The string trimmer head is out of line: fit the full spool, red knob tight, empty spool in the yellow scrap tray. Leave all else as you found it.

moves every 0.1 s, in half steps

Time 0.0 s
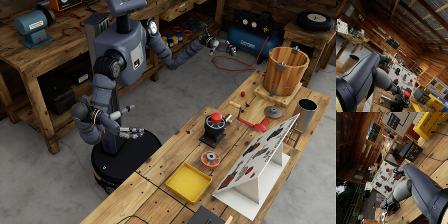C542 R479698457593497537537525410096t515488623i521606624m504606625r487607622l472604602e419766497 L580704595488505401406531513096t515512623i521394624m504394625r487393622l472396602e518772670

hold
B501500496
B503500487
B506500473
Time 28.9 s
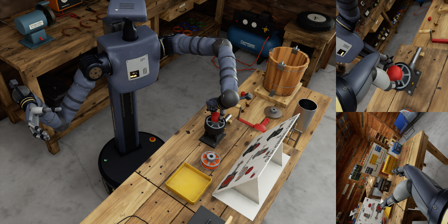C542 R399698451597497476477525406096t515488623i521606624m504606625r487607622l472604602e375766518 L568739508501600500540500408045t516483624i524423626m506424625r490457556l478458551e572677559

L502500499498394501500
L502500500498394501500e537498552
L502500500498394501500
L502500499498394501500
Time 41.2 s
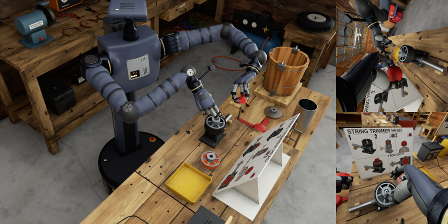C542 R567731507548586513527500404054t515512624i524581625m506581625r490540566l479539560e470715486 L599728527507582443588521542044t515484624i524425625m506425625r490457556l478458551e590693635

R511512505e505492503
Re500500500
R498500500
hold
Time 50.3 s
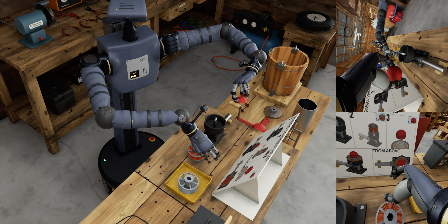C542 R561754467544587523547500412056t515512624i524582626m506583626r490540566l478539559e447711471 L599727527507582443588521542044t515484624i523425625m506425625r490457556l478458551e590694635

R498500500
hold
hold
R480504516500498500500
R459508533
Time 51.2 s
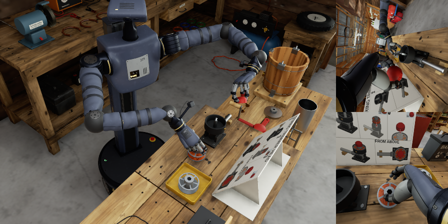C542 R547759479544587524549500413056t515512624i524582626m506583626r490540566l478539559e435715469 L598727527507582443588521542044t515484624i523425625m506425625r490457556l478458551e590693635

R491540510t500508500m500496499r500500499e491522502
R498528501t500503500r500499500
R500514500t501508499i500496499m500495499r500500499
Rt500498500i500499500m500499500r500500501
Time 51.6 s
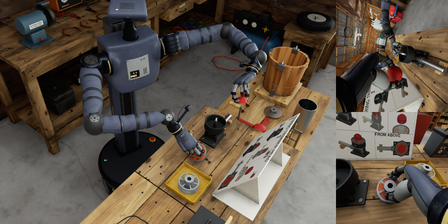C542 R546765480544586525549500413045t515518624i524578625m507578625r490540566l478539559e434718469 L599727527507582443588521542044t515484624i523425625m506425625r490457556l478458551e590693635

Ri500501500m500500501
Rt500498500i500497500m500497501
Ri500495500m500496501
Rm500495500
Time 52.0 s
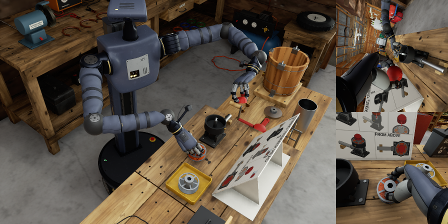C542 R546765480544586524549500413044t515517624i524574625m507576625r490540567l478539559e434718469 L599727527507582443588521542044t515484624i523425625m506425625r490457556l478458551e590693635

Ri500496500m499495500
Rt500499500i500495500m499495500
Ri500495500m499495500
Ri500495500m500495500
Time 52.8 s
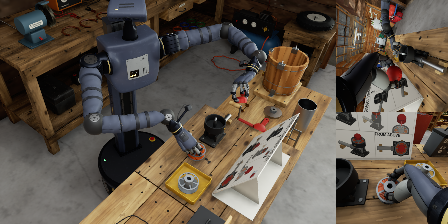C542 R546765480544586524549500413036t515516624i524565626m506569625r490540567l478539559e434718469 L599727527507582443588521542044t514484624i523425625m507425625r490457556l478458551e590693635

Rt502526494i498489496m499489496r500500497l501500497
Rt503533491i498485495m500485495r500500497
Ri498485495r500500497l500500497 Lt503473494i498514497
Rt503532491i498484495m499484495r500500497
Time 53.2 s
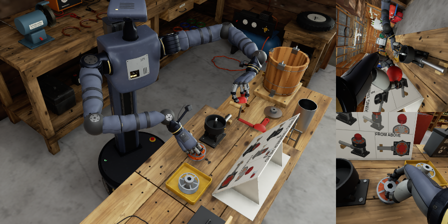C542 R546765480544587525549500413031t515520624i524564625m507567624r490540563l479539556e434718469 L599727527507582443588521542044t514484624i523425625m507425625r490457556l478458551e590693635

Rr500500497l500500498
Rt503532490r500500497l501501498
R500500500
R500478500r500501497l500501498
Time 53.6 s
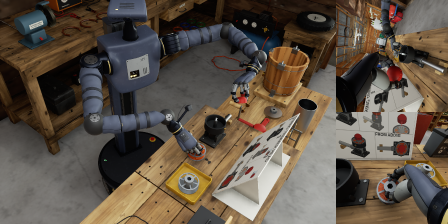C542 R546765480544587525549500413031t515519624i524564625m506567625r490540560l479540554e434718469 L599727527507582443588521542044t514484624i523425625m507425625r490457556l478458551e590693635

R500450500
R502420500e502452492
R503400505500502500500t502529492i498485495m500486495r500501498l500501498
R509392513500504500500t502532490i497484494m500485494
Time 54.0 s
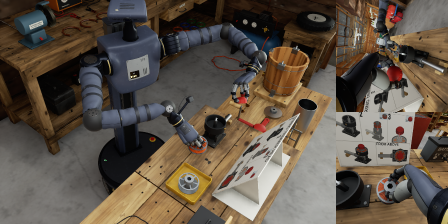C542 R546749480544586524548500413031t515520624i524564625m505567625r490541557l479541552e435710468 L599727527507582443588521542044t514484624i523425625m507425625r490457556l478458551e590694635

R515394522500506500500r499501499
R527402533500512500500r499502500e546440513 Lt504473494m499513496e500500502
R538414546500516500500e565440522
R552440566500522500500e589450538
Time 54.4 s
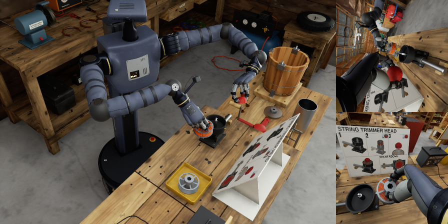C542 R552728487546586521541500409031t515520624i523564625m505567625r490543556l478542551e445697470 L599727527507582443588521542044t516484624i523425625m506425625r490457556l478458551e590693635

R561468579500528500500
R562490581500528502500
R558502574500526500500e595478566
R537516550498518500500e560472550
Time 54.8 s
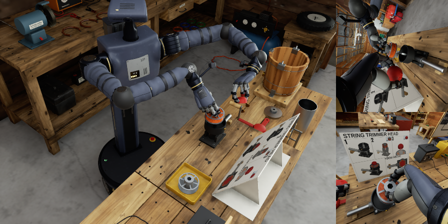C542 R566724504549587511521501402031t515520624i523564625m505567625r490543556l478542551e467691483 L599727527507582443588521542044t516484624i523425625m506425625r490457556l478458551e590693635

R517522525498508500500e529488526 Lt501472493
R504514507e510500509
Re503500503
Lt500473494i499514497
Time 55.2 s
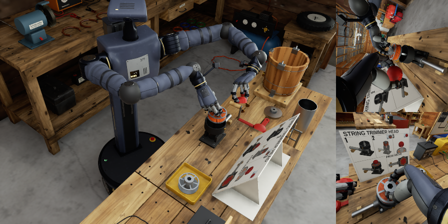C542 R568728507549587509518500402031t515520624i523564625m505567625r490543556l478542551e471689487 L599727527507582443588521542044t516484624i523425625m506425625r490457556l478458551e590693635

hold
hold
hold
R498512500500500502500
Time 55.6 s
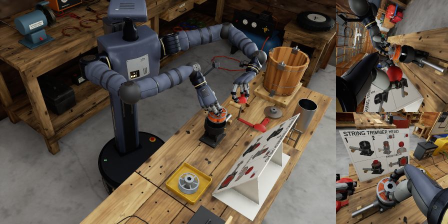C542 R568728507549587509518500402031t515520624i523564625m505567625r490543556l478542551e471689487 L599727527507582443588521542044t515484624i524425625m506425625r490457556l478458551e590693635

R498526500499500506500
R500528500
R500526500
R500526502
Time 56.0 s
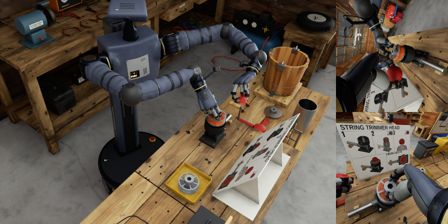C542 R568733507547588508518500402031t515520624i523564625m505567625r490543556l478542551e472692487 L599727527507582443588521542044t515484624i524425625m506425625r490457556l478458551e590693635

R498522501
R498512500
hold
hold
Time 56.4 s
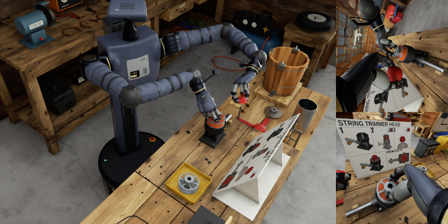C542 R568737507547588508518500402031t515520624i523564625m505567625r490543556l478542551e472694487 L599727527507582443588521542044t515484624i524425625m506425625r490457556l478458551e590693635

hold
R500514500
R500528500e502510500
R500532500t501532490i499485495r500500499
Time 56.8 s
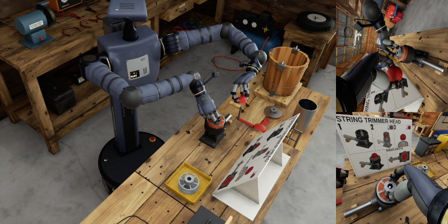C542 R568741507547588508518500402031t515520624i523564625m505567625r490543556l478542551e472696487 L599727527507582443588521542044t515484624i524425625m506425625r490457556l478458551e590693635

R500528500t500525493i499488496m500488495e499522498
R498520501t500509499i499496499m500496499r500500499e499522498
R498510500t501499500i499501500m500501500r500500501e502512500
Rt501498500i499502500m500502500
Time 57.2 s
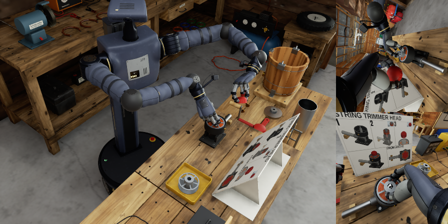C542 R568744507547588508518500402035t514517624i523565625m506568625r490543556l478542551e472699486 L599727527507582443588521542044t515484624i524425625m506425625r490457556l478458551e590693635

Rt501498500i500503500m500503500
Rt500497500i500504500m500504500
Rt500492500i500513500m500512500r500499502l500500503
Rt500496500m500513501r500498506l500499503
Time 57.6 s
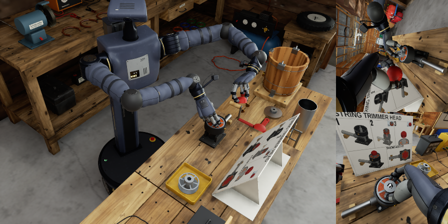C542 R568744507547588508518499402048t515512624i523575626m506575624r490542558l478542552e472699486 L599727527507582443588521542044t515484624i524425625m506425625r490457556l478458551e590693635

Rt501500500i501508500m501513501r500499504l501498506
Rt500503500m501509501r500500504l500499503
Rr500500502
Rt500501500m500501500r500500502l500500502
Rr500500502
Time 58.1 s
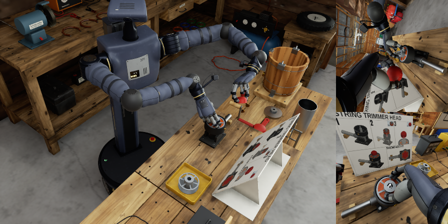C542 R568744507547588508518499402053t515514624i524579626m507583625r490541564l478540557e472699486 L599727527507582443588521542044t515484624i524425625m506425625r490457556l478458551e590693635

Rm500499501
Rl500500501
R500496500t500495500i500505500m499504501r500499501
R500472500t500488500i500512500m499514500l501500501
R493446494498500500500m499515499r500499501 L495500497502500500500
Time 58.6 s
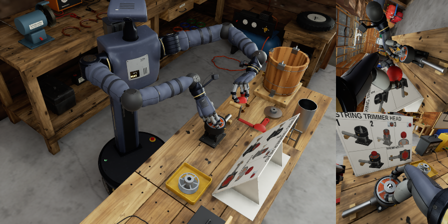C542 R568742507547588508518500402063t515509625i524585626m506588626r490541565l478540559e472698486 L599727527507582443588521542044t515484624i524425625m506425625r490457556l478458551e590693635

R465440473491500502500m500506499l501499501 L473500483514494501500
R435450447485500502500m500498500e447460462 L447502464528484505500
R414468430483502504500e426464451 L421504444543476509500
R406482421480502505500e419476451 L406508430552470513500e504426406
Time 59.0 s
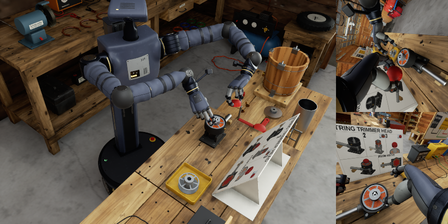C542 R559732499545589501518492402075t515502624i524591626m506593625r490540566l479539560e461690479 L591728523509590457584517552044t515484624i524425625m506425625r490457556l478458551e591687626

R406490421478502505500e414482456 L404512429553466517500e496420390
R408492422478502505500e411484462 L414520438549466520500e487434392
R409492424478502505500e407486467 L442526459534476514500e488466421
R409490426478504505500e406486473 L470528480517486508500t503473494i497514497m501512496e497498460
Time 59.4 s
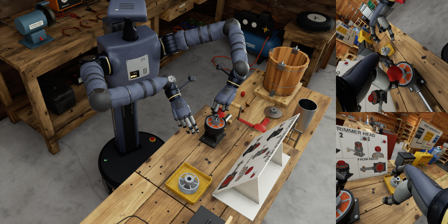C542 R537730481542589485517477404075t515502624i524591626m506592626r490540566l479539560e441687471 L571733510503600495568502573044t515484624i524425625m506425625r490457556l478458551e589674604

R408490428478504505500e404492479 L489520493
R416492432480504505500e409492486 L498506500500498502500
R431496444484504504500
R450496459489504503500
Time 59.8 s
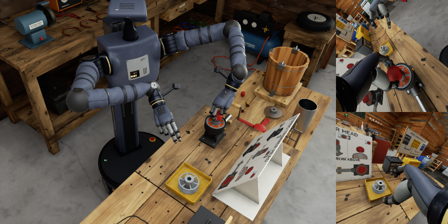C542 R516728464538587470515462409075t515502624i524591626m506592626r490540566l479539560e422685467 L569736508500600500565500576044t516484624i523425625m506425625r490457556l478458551e589675602

R477496478494502501500
R495500495
hold
hold
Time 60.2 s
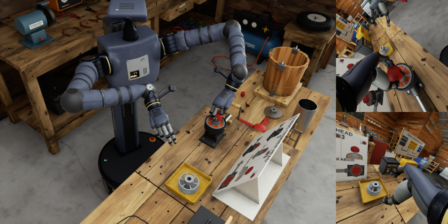C542 R513727461538586467515459410075t515502624i524591626m506592626r490540566l479539560e418686467 L569736508500600500565500576044t516484624i523425625m506425625r490457556l478458551e589675602

hold
hold
hold
R500498500 L498498500
Lt501473494
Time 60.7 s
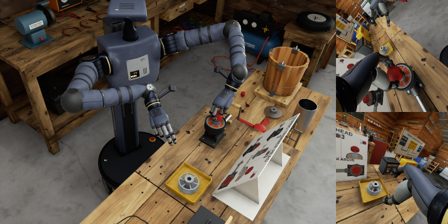C542 R513727461538586467515459410075t515502624i524591626m506592626r490540566l479539560e418686467 L569736508500600500565500576044t516484624i523425625m506425625r490457556l478458551e589675602

hold
hold
L500504500
L500508502
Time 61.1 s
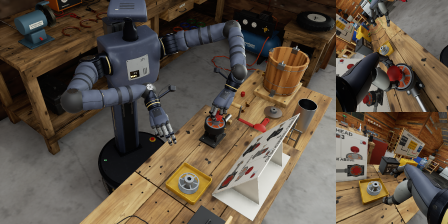C542 R513727461538586467514459410075t515502624i524591626m506592626r490540566l479539560e418686467 L569736508500600500565500576044t515484624i523425625m506425625r490457556l478458551e589675602

L498510501
L498510500
L500510500
L500508500
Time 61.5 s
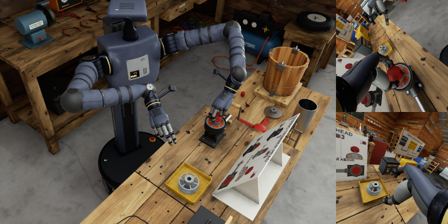C542 R513727461538586467514459410075t515502624i524591626m506592626r490540566l479539560e418686467 L568739508500600500565500576044t515484624i523425625m506425625r490457556l478458551e590676602

hold
hold
L500502500500544500500
L500502500500590500500
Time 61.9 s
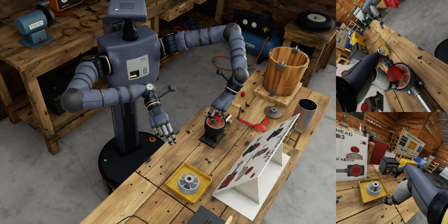C542 R513727462538586467514459410075t515502624i524591626m506592626r490540566l479539560e418686467 L568739508501600500574499567044t515484624i523425625m506425625r490457556l478458551e590677599

L502502500500606500500
L500502500500606500500
L500502498502606500500t500473494i499514498
L502502499502606500500e463508400
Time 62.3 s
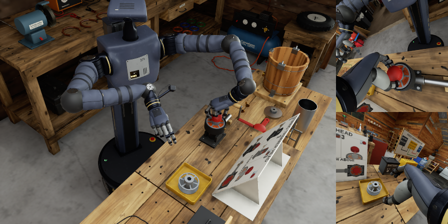C542 R513727461538586467514459410075t515502624i524591626m506592626r490540566l479539560e418686467 L568739508500600500599500483044t516484624i524425626m507425625r490457556l478458551e587683580

L502502499500606500500
L502502499500608500500
R500500500 L500502498502608499500e456494429
L500502498500606498500e454468443
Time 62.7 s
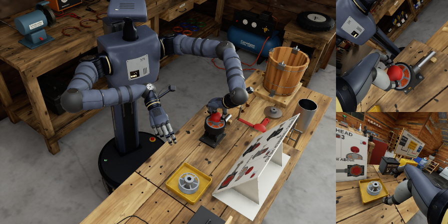C542 R513727461538586467514459410075t515502624i524591626m506592626r490540566l479539560e418686467 L568739508499600499555500417044t516483624i524424626m507424625r490457556l478458551e578683563

L500502498500606498500e458456463
L500502498500606498500
L500502498500606498500e475460492
L500502498500606498500e480450505
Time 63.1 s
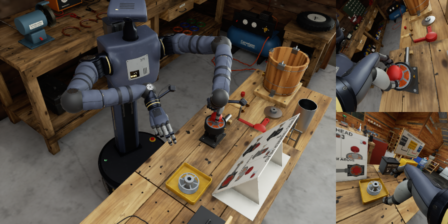C542 R513727461538586467515459410075t515502624i524591626m506592626r490540566l479539560e418686467 L569739508499600500489499401044t515483624i524424626m507424625r490457556l478458551e571674559

L500500498500608498500
L500500498500608500500
L500502498500606500500e513470540
L500502498498606500500
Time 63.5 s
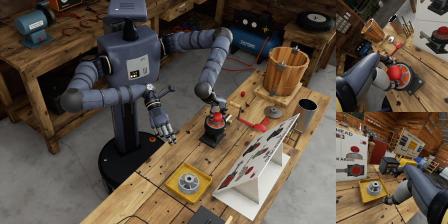C542 R513727461538586467515459410075t515502624i524591626m506592626r490540566l479539560e418686467 L569739508499600500420500440044t514483624i524424626m507424625r490457556l478458551e572667565

L500500498498606500500
L500502498500606500500t501481497i498512498m500511498
L500502498500606500500t500493499i499504499m500504499
L500502500498606500500t500499500i501500500m500501500
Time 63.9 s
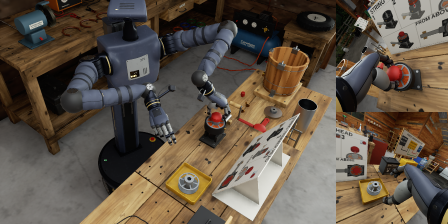C542 R513727461538586467514459410075t515502624i524591626m506592626r490540566l479539560e418686467 L569739508500600501403499526046t514484624i524424626m507424625r490457556l478458551e579665580

L498502500498606500500i501500500m500501500
L500502500500606500500t502497500i499502500m500500501r500503510l501503509
L500500500500600500500t502491499i498505499m500503500r500503509l501503508
L500500500500594500500t501487499i499506499m500505499r500501504l501501504e522534571
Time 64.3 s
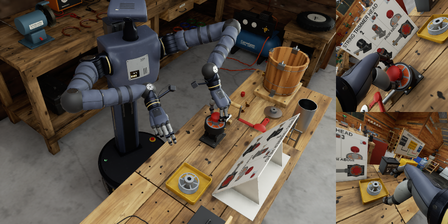C542 R513727461538586467514459410075t515502624i524591626m506592626r490540566l479539560e418686467 L568739508500600501450499586046t515485624i524424626m506423626r490460564l479461558e588672600

L500500500500586502500t499495499i500503499m500502499r500500498l500500498
L500500500498578501500t499501500i501499500m500499500r500498494l500498495
L500500500498572500500t499503500i501498500m500498500
L502500499498548500500t499504500i501496500m500496500l500499498
